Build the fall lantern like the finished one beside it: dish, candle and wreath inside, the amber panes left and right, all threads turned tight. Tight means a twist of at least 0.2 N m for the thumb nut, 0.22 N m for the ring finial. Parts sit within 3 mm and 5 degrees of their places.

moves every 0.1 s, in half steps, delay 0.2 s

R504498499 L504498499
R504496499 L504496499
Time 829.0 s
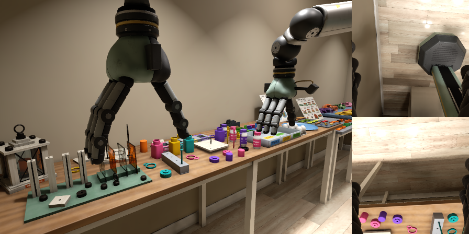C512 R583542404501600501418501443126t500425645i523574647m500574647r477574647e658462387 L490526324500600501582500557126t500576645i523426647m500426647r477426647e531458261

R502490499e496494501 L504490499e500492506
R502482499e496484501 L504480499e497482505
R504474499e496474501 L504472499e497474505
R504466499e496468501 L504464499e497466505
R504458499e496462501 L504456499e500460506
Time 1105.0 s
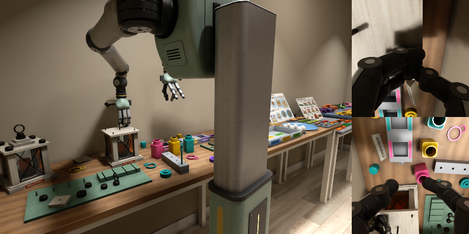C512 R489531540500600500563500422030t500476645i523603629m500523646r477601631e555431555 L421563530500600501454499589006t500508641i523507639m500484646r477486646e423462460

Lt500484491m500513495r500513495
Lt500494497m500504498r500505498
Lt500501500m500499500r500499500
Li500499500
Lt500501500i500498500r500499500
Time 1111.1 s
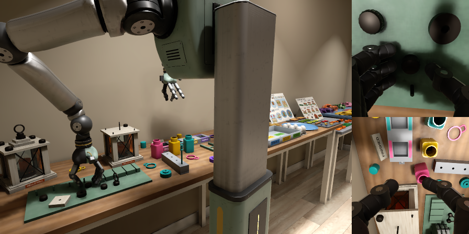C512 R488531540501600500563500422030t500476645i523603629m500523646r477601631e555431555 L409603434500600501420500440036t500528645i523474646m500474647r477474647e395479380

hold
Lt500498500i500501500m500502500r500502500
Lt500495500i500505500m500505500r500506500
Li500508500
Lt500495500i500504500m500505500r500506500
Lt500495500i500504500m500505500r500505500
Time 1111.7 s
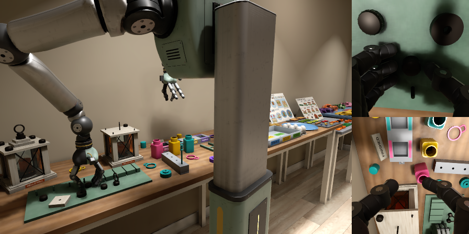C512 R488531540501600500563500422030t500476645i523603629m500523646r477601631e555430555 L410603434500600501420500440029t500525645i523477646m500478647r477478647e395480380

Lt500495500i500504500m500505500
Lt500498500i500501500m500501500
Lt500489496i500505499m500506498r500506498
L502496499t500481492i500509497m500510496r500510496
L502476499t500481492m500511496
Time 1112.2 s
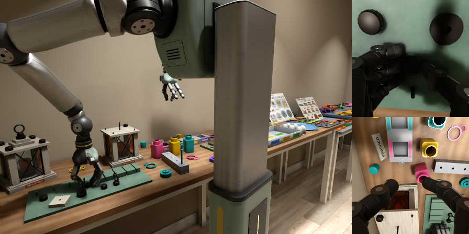C512 R488531540501600500563500422030t500476645i523603629m500523646r477601631e555430555 L410603434500600501420500440022t500520645i523482646m500481647r477484647e395480380

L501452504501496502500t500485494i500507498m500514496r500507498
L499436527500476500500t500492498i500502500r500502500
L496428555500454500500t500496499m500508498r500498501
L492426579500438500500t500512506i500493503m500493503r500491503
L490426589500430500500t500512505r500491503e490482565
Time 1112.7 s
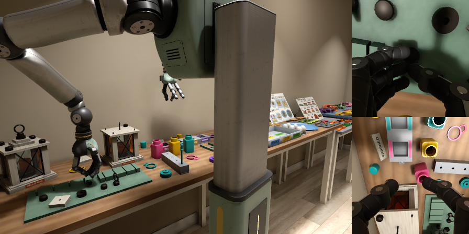C512 R488531540501600500563500422030t500476645i523603629m500523646r477601631e555430555 L409591439500600501432501427000t500506640i523490644m500491644r477493644e394475380

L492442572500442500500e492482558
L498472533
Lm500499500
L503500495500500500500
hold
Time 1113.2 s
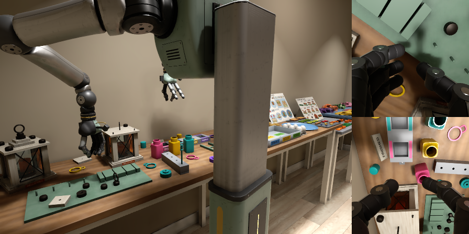C512 R488531541501600500563500422030t500476645i523603629m500523646r477601631e555431555 L407579453499600501463501407016t500517645i523484647m500484647r477484647e392472389

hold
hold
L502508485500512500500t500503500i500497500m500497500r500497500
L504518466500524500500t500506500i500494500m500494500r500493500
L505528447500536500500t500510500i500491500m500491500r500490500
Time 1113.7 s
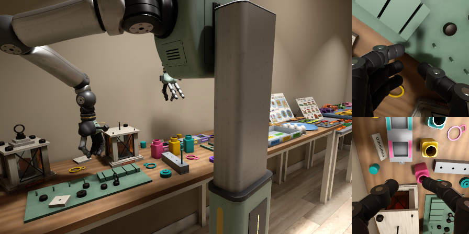C512 R488531541501600500563500422030t500476645i523603629m500523646r477601631e555430555 L407580452499600501460501408017t500518645i523483647m500483647r477484647e392472389

L504534437500546500500t500508500i500492500r500492500
L504536435500548500500
L503534439500546500500
L504526451500536500500
L502516468500524500500
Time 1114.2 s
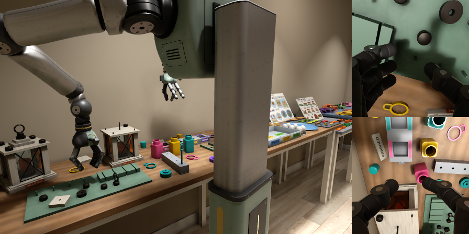C512 R488531540500600500563500422030t500476645i523603629m500523646r477601631e555430555 L408589437500600501428500431035t500527645i523474647m500475647r477474647e394474377

L502508483500514500500
L503502495
hold
hold
L502512499
L502528499
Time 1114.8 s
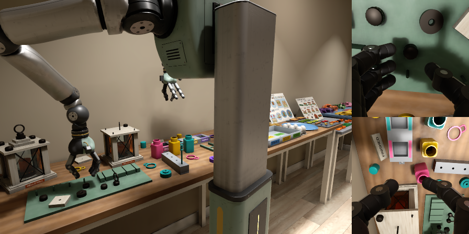C512 R488531540501600500563500422030t500476645i523603629m500523646r477601631e555431555 L408592432500600501420500440036t500528645i523474647m500474647r477474647e394474374

L502536499e499514521
L502536499
L501532498
L504526499
L504514499
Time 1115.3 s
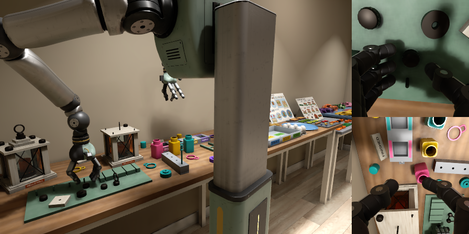C512 R488531540501600500563500422030t500476645i523603629m500523646r477601631e555430555 L408600432500600500420500440036t500528645i523474647m500474647r477474647e395478378

hold
hold
hold
Lt500497500i500504500m500504500r500504500
Lt500495500i500505500m500505500r500505500
Li500505500m500505500r500505500
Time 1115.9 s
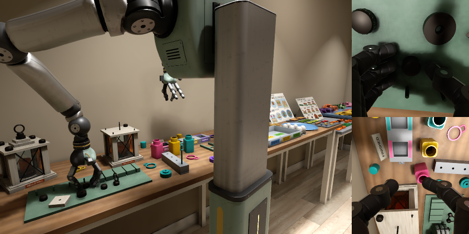C512 R488531540501600500563500422030t500476645i523603629m500523646r477601631e555430555 L408603432500600501420500440035t500527645i523474647m500475647r477474647e395479379

Lt500495500i500505500m500505500r500505500
Lt500495500i500505500m500505500r500505500
Lt500495500i500505500r500505500
Lt500496499i500502499m500503499r500502499
Lt500491497i500504499m500505498r500504499
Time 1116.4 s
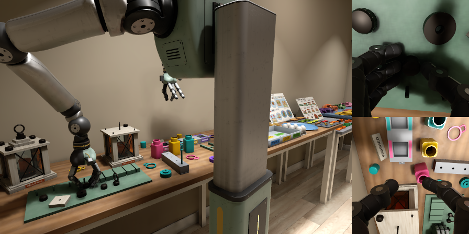C512 R488531540501600500563500422030t500476645i523603629m500523646r477601631e555430555 L408603432500600501420500440022t500521645i523482647m500481647r477482647e395479379

Lt500487495i500505498m500508497r500505498
Lt500488495
L502486499t500489496i500505499m500511497r500505499
L502464501t500491497i500503499m500513496r500503499
L498442517501488502500t500493498i500501500
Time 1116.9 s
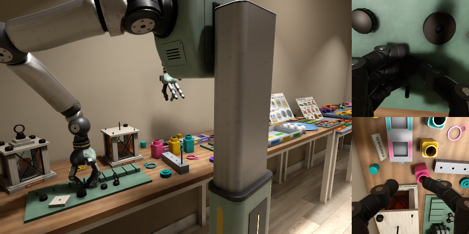C512 R488531540501600500563500422030t500476645i523603629m500523646r477601631e555430555 L408602432500600501420500440020t500516643i523487645m500479647r477487645e395479378

L497432544500466500500t500495498m500512496
L495428569500444500500t500496499m500510497r500499501e489480544
L494428586498432501500t500497499i500499500r500498501
L492428595498428501500i500498501
L492428597500426500500t500498500m500509498r500498501
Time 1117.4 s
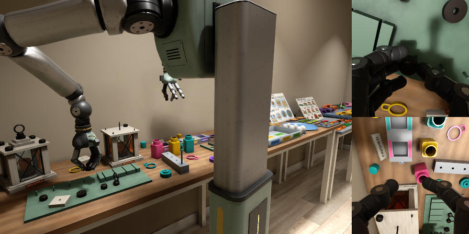C512 R488531540501600500563500422030t500476645i523603629m500523646r477601631e555431555 L406585446499600501447500415020t500516644i523489645m500479647r477488645e393473384

L494428595500424500500i500498501
L491428593500424500500m500510497e500480581
L492434595500424500500t500498499m500507498r500499500e504468586
L491438601500422500500t500498499i500498500m500506498r500498500e510450601
L492452605500422500500t500499499e518458603
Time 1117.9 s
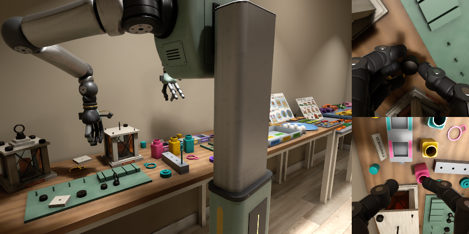C512 R488531540501600500563500422030t500476645i523603629m500523646r477601631e555431555 L404566472500600501514501401020t500519645i523487646m500481647r477487646e392468404

L490466612501422502500i500498501m500505499e530470606
L491478610501426502500t500496499i500500501m500506498e538488606
L490484604501434502500t500493498i500502500m500507498r500501500e545502600
L492490581502446499500t500491498i500503499m500508498r500502500e540508581
L496494555502460499500t500492498
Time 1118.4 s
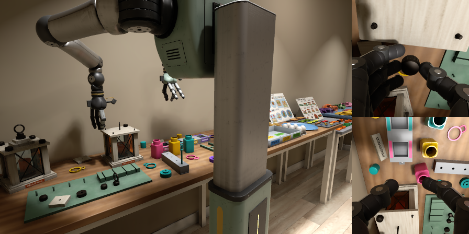C512 R488531541501600500563500422030t500476645i523603629m500523646r477601631e555431555 L401558501500600500573500432020t500520645i523485646m500481647r477485646e400462431

L497496530502476501500t500494499m500507498
L499498513t500497499i500499500
L499498504t500498499m500507498r500499500
Lt500499499m500506498
Li500498500r500498500
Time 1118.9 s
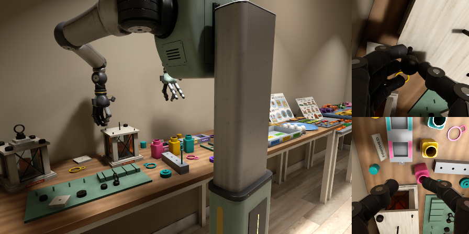C512 R488531540500600500563500422030t500476645i523603629m500523646r477601631e555430555 L400557510500600501586501448020t500519645i523486646m500481647r477487646e405462439

Li500498501m500505499
hold
Lt500495498i500501500m500506498
Lt500494498r500501500
L500498494
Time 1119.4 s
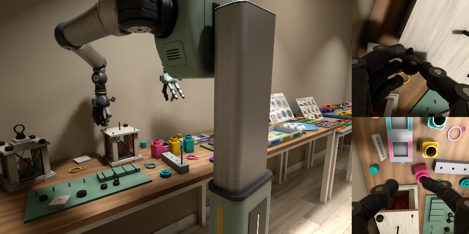C512 R488531541500600500563500422030t500476645i523603629m500523646r477601631e555430555 L400557510500600501586501448021t500520645i523484646m500482647r477485646e405462439

hold
Lm500507498
hold
Lt500496499m500506498
L501498498498498501500
L504504501494484502500
L508510506491472504500
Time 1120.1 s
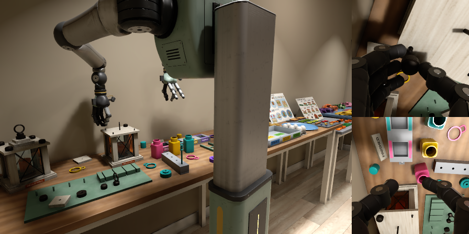C512 R488531540500600500563500422030t500476645i523603629m500523646r477601631e555430555 L400557510499600501586501448020t500519645i523486646m500481647r477486646e405462439

L511512510489466505500e540508550
L508512508491468504500t500496499e538498550
L503510505495480503500
L502510499r500499500
L501512496i500499500
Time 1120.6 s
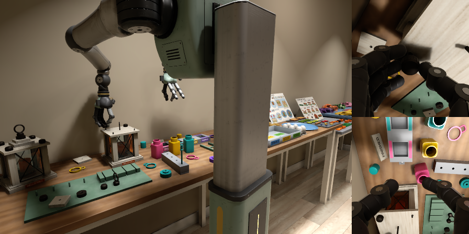C512 R488531541500600500563500422030t500476645i523603629m500523646r477601631e555430555 L401560512497600493596500471020t500519645i523486646m500482647r477486646e412463449

L500512494t500497499
hold
L501504496
Lt500496499i500501500m500507498r500501500
Lt500495499
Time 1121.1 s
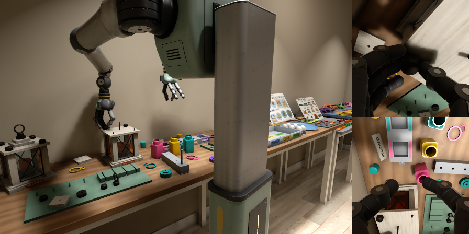C512 R489531540500600500563500422030t500476645i523603629m500523646r477601631e555430555 L401562512497600493596501472020t500519645i523485646m500481647r477485646e413465450

L500502494502508499500t500492497i500503499m500509497r500503499
L500500494507548496500t500487495i500505498m500512496r500505498
L500498494514590492500t500485494i500506498m500513495r500506498
L500498492511610493500t500486495m500514496
L498500494505614497500m500515495e495474497
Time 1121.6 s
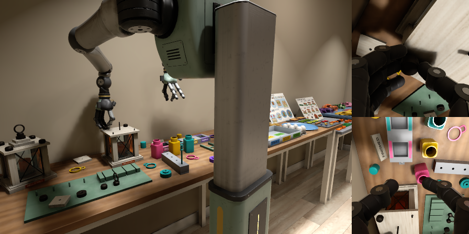C512 R489531541500600500563500422030t500476645i523603629m500523646r477601631e555430555 L402562512498600496587500450019t500517644i523488645m500481647r477488645e409463445

L497500497501612498500t500489496
L498498499500612500500t500490497m500514496r500500501
L498500499500614500500t500492497i500499500m500513496r500499500e510474516
L499500498500614500500t500492498i500498501r500498501
L499500498500614500500t500493498m500511497e512488513
